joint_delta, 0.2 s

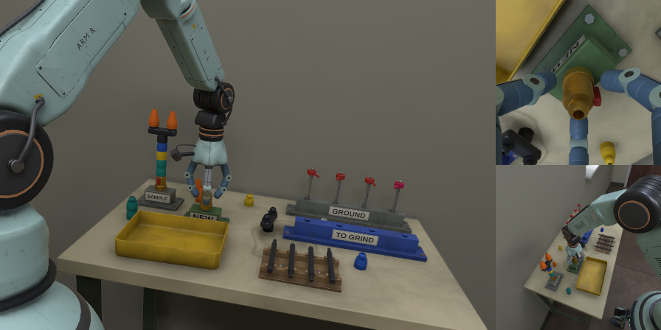R joints 21 34 100 4 40 -34, 473 -187 81, 1 0 -100, 98 18 1, 44, tips 0 -30 146, 26 15 147, -26 15 146. Torso joints 304. Base. Camera -429 -356 469, 95 8 -31, 11 -99 10

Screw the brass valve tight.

R501501499504502220501t500499500i501500500m499500500
